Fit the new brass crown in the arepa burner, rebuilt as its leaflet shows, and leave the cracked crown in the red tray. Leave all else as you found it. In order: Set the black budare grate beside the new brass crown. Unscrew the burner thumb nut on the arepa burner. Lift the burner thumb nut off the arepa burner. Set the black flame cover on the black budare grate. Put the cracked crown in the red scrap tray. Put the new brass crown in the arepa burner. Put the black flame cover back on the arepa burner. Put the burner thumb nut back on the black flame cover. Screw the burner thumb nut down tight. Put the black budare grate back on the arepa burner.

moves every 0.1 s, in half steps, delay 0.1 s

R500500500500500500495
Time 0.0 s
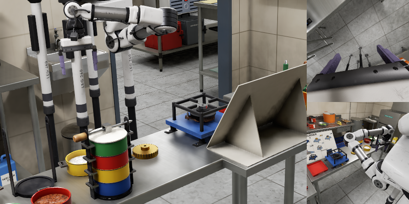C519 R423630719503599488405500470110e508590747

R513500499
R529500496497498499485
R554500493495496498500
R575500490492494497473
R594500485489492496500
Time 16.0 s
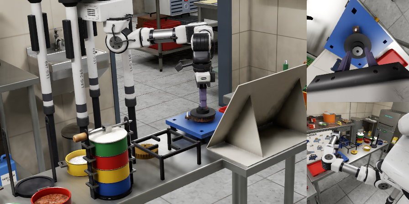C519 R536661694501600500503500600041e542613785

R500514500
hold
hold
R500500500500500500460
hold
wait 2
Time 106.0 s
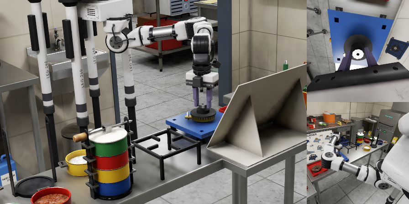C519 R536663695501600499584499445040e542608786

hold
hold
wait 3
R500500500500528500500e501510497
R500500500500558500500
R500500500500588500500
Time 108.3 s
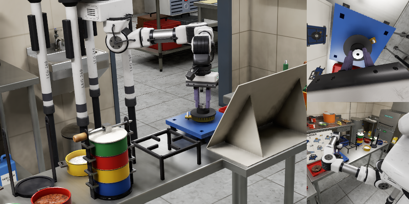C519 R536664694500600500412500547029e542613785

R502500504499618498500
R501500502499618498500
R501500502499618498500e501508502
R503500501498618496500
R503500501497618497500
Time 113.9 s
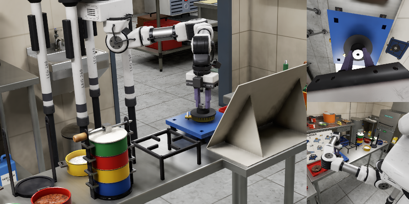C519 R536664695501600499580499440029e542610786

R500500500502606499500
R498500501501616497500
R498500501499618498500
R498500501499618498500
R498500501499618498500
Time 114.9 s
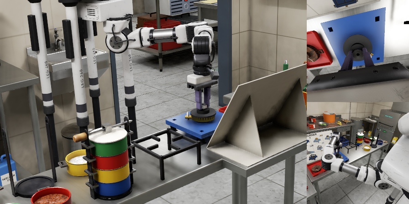C519 R536664694500600499421500439029e542613785

R500500504499618498500
R500500504499618498500
R500500504501618497500
R502500504501618497500
R502500504499618498500
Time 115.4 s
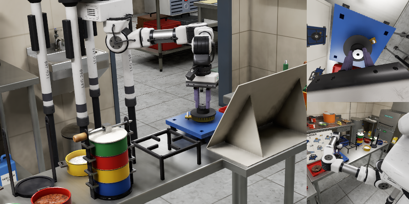C519 R536664694500600499412500548029e542614785

R502500504498618496500e502508504
R502500504498618496500
R503500503498618496500
R503500503498618496500
R503500501498618496500
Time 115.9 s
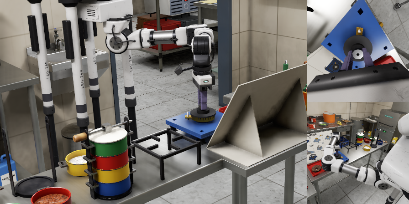C519 R536664694500600500497500600029e542615785

R503500501499618498500
R503500501499618498500
R503500501499614498500
R503500501497598499500
R502500499497576499511
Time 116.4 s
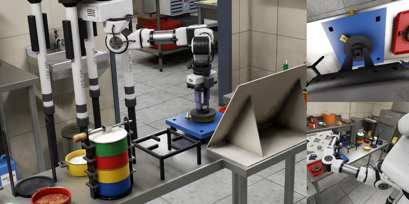C519 R536664695500600500584500554029e543616785

R502500499497544499500
R502500499499518498500
hold
hold
hold
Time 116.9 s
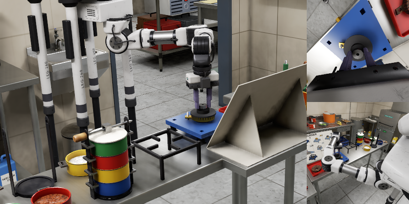C519 R536664695501600500598499520040e543616785

R498500501500494500500
R500500500500472500500
R500500500498444501500
R500500500498416501500e502504504
R500500500501394502500
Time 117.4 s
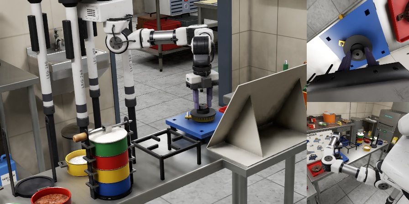C519 R536664695501600499592499538040e543615785

R500500500501384502500
R500500500500382500500
R500500500500382500500
R500500500501382502500e500504500
R500500500499382503500
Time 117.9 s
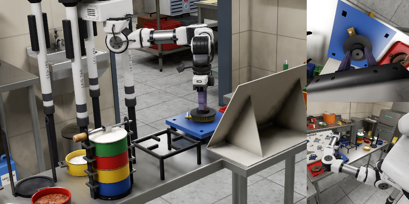C519 R536664695501600500519500598040e543615785

R500500500498382501500
R500500500500382500500
R500500500501382502500
R500500500501382502500
R500500500500382500500
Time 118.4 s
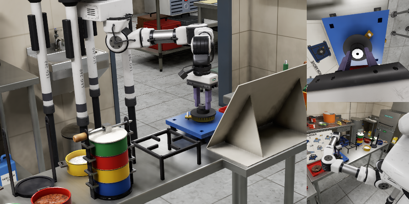C519 R536664695501600500425501566040e543614785

R500498500500382500500
R500500500500382500500e500504500
R500500500499382503500
R500502500499384503500
R500498500500382500500
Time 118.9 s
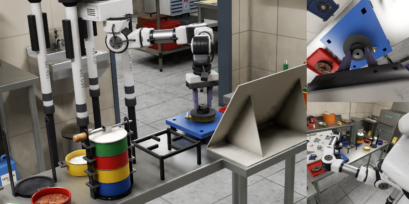C519 R536664695501600500405500468040e543614785

R500500500500382500500
R500500500500382500500
R500500500501382502500
R500500500501382502500
R500500500500382500500
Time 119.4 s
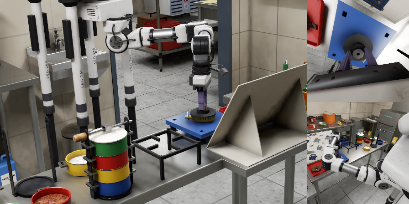C519 R536664695501600500480500402040e542612786

R500500500500382500500e500500500
R500500500499386503500
R500500500499402503500
R500500500500422500500
R500500500500456500500
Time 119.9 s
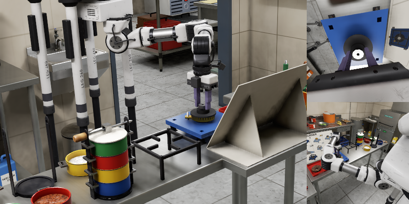C519 R536664695500600499571499430040e542611786

R500500500500484500500
hold
R500500500500500500460
hold
hold
hold
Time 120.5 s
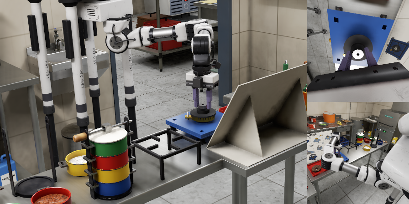C519 R536664695501600499584499445040e542610786

hold
hold
hold
hold
R500500500500528500500
R500500500500558500500
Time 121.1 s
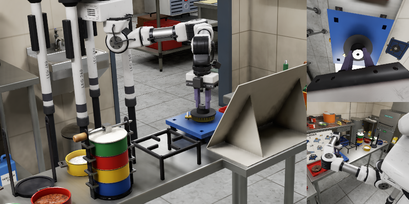C519 R536664695501600499583499444029e542610786

R500500500502588499500
R500500500501606497500
R500500500499616498500
R498500501499618498500
R498500501499618498500
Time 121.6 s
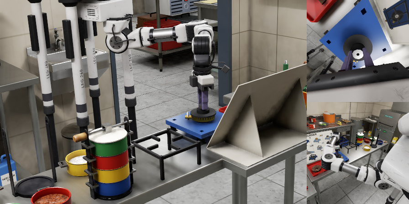C519 R536664694500600500512500401029e542611786

R498500501499618498500
R498500501499618498500
R499500503499618498500
R499500503499618498500
R499500503499618498500
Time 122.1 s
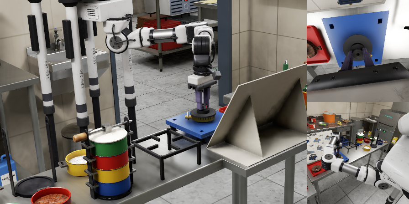C519 R536664694500600500421500439029e542613785

R499500503499618498500
R499500503499618498500
R499500503499618498500
R502500504499618498500
R502500504499618498500
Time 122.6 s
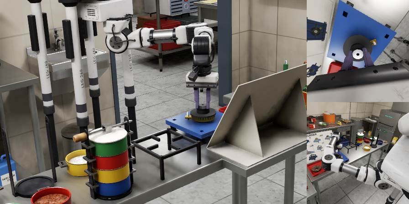C519 R536664694500600500407500538029e542614785

R502500504499618498500
R501500502499618498500
R501500502499618498500
R501500502497618497500
R503500501497618497500e503508505
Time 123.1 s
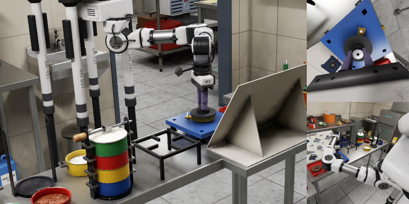C519 R536664694500600500476500597029e542614785

R503500501497618499500
R503500501499618498500
R503500501499618498500
R503500501497616499500
R502500499497600499500
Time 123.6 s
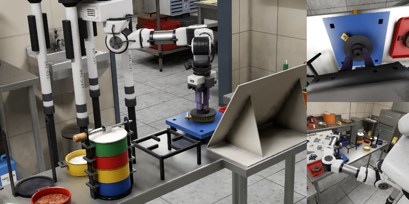C519 R536664695500600500578500562029e542616785

R502500499497578499511
R502500499497544499500
hold
hold
R500500500
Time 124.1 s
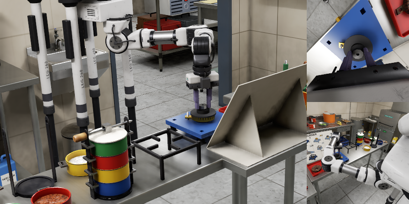C519 R536664695500600500598500520040e543616785

R498500501500500500500
R500500500500496500500
R500500500500474500500
R500500500500444500500
R500500500500414500500e500502500
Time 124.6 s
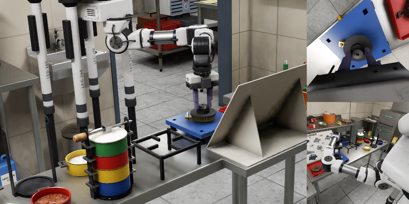C519 R536664695501600499595500532040e543616785

R500500500500394500500
R500500500501384502500
R500500500501382502500
R500500500498382501500
R500500500500382500500e501504502
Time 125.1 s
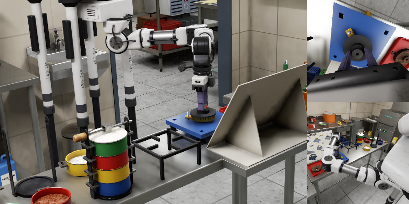C519 R536664695501600500529500596040e543615785

R500500500501382502500
R499500498501382502500
R500500500500382500500
R500500500500382500500
R500500500498382501500
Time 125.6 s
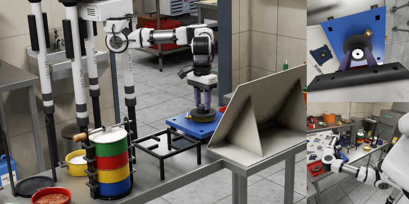C519 R536664695501600500432501573040e543615785

R500500500498382501500
R500500500500382500500
R500500500501382502500e499500498
R500500500501382502500
R500500500501382502500
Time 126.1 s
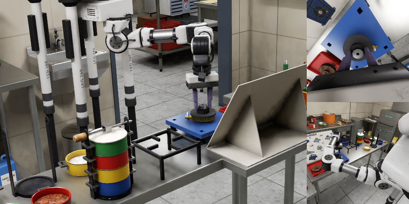C519 R536664694501600500402500478040e543614785

R500498500500384500500
R500500500500384500500e500498500
R500500500500382500500
R500500500498382501500
R500500500498382501500
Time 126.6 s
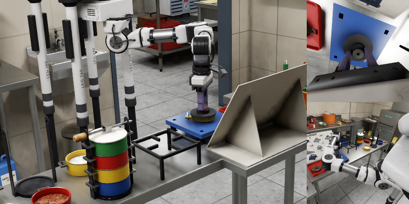C519 R536664694501600500470500405040e542613785

R501500502501382502500
R500500500501382502500e499498498
R500500500501386502500
R500500500500400500500
R500500500500422500500
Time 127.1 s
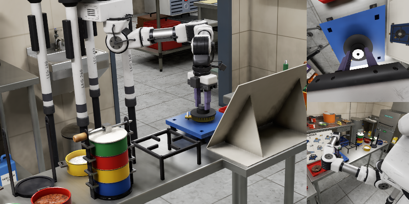C519 R536664695500600499565499424040e542611786

R500500500500456500500
hold
R500500500500498500500
R500500500500500500460
hold
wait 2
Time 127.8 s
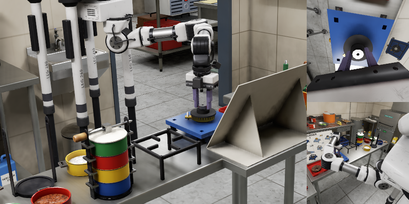C519 R536664695501600499584499445040e542610786

hold
hold
hold
hold
R500500500500540500500
R500500500500582500500
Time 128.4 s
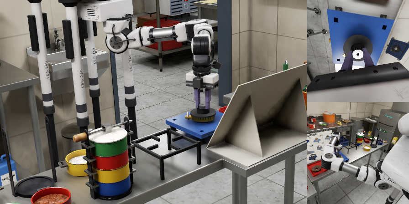C519 R536664695501600499583499444029e542610786

R500500500500608500500
R500500500500614500500
R498500501499618498500
R498500501499618498500
R498500501499618498500
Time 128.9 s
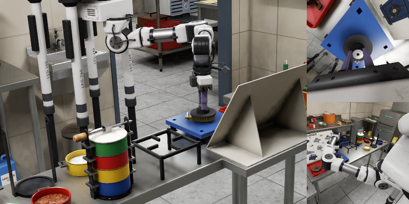C519 R536664694500600500500500400029e542612785

R498500501499618498500
R498500501499618498500
R499500503499618498500
R499500503499618498500
R499500503499618498500
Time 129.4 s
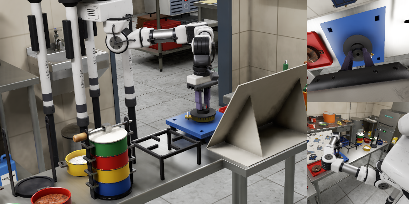C519 R536664694500600500414500449029e542613785

R499500503499612498500
R499500503499602498500
R499500503499580498500
R502500504499556498500
R502500504499542498500e502506504
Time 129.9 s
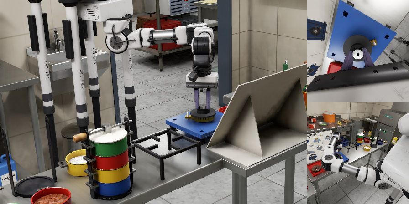C519 R536664694500600500404500527029e542614785

R502500504499538498500
R501500502499538498500
R501500502499540498500
R502500504499540498500
R502500504499538498500
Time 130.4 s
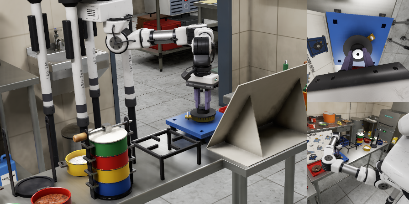C519 R536664694500600500422500563029e542615785

R502500504499538498500
R501500502499540498500
R501500502499540498500
R501500502499538498500
R502500504499530498500
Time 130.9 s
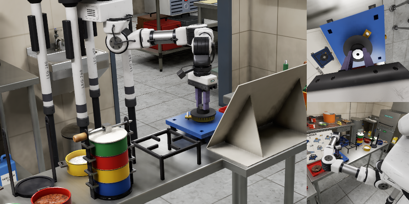C519 R536664694500600500447500585029e542615785

R503500503499522498500
R503500501499516498500
R503500501499516498500
R500500500500498500500
hold
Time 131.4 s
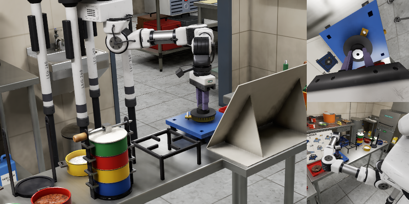C519 R536664694500600500461500592029e543615785

hold
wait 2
R500500500500496500513
R500498500
hold
hold
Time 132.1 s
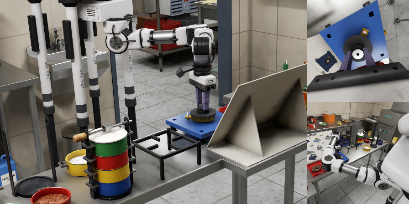C519 R536664694500600500458500591041e543615785

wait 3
R500496500
R500482500
R500468500500498500500
R495462494497488503500
R487464486497478508500
